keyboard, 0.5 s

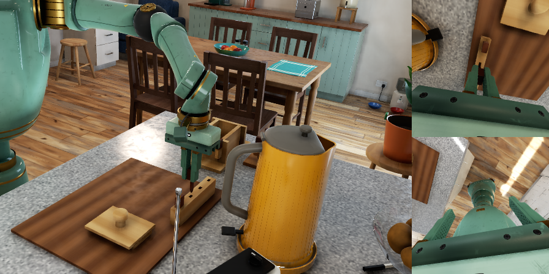R -611 120 816, 0 100 0, -98 0 -22, 110. L 1 454 771, 1 100 -1, -87 1 48, 11. Base. Camera 568, 3 42 91, 100 -8 0

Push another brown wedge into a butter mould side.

L> d16 r45 w77 q32 x11
